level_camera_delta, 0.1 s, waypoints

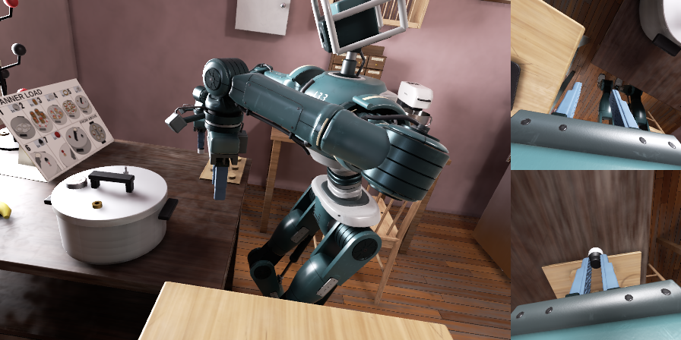R -170 501 1207, 1 100 0, 3 0 100, 17. L -36 303 527, 0 100 0, -18 0 98, 48. Base. Camera 588, 5 44 90, 99 -12 0

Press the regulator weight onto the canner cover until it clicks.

R477393496500500500492 L500500500 B500500500
